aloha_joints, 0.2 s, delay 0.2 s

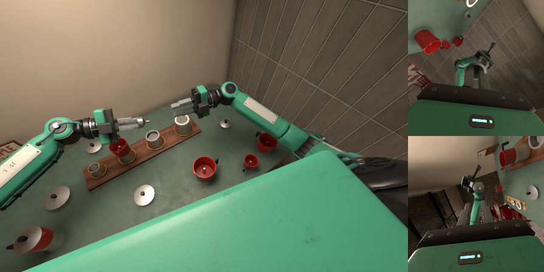R joints 28 38 -33 106 124 -56 30, 531 -75 307, -1 100 -4, -14 -5 -99, 25. L joints 47 48 -59 107 -51 44 59, 538 65 290, 0 -97 -22, 61 -18 77, 11. Torso joints 789. Base. Camera 123 -25 718, 53 -21 -82, -36 -93 0
[0.823, 0.846, -1.023, 1.869, -0.890, 0.760, 1.021, 0.10, 0.496, 0.671, -0.581, 1.853, 2.157, -0.974, 0.527, 0.23, 0.789, 0.000, 0.000, 0.000]

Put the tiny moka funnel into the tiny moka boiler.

[1.054, 0.990, -1.213, 1.874, -1.193, 0.971, 1.274, 0.12, 0.529, 0.798, -0.664, 1.985, 1.879, -1.007, 0.431, 0.59, 0.789, 0.000, 0.000, 0.000]
